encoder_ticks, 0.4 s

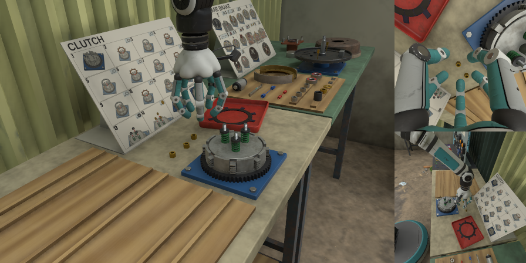R joints 7 52 80 0 49 -93, 687 -75 97, 0 0 -100, 6 100 0, 53, tips 0 -42 147, 32 -10 147, 18 25 147, -17 25 147, -30 -10 147. Torso joints 733. Camera 331 532 398, 46 -76 -45, -87 -49 -6
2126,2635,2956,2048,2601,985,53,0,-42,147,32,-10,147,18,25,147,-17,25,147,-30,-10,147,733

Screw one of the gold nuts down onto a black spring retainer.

2136,2685,2891,2049,2611,906,28,0,-24,147,19,-6,147,11,16,147,-12,17,146,-19,-6,147,733
